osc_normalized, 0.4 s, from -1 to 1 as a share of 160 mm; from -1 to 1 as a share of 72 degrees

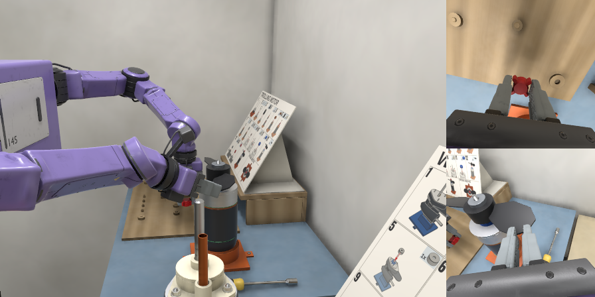R 550 -49 234, 65 60 -47, 68 -73 0, 12. L 456 225 92, 1 0 -100, 97 25 1, 30. Base. Camera 598 -827 535, -3 97 -26, 100 3 0

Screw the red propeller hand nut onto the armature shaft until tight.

[0.000, 0.000, 0.000, 0.000, 0.000, 0.000, 0.74, 0.039, -0.064, 0.569, 0.001, 0.004, 0.053, 0.53, 0.000, 0.000, 0.000]
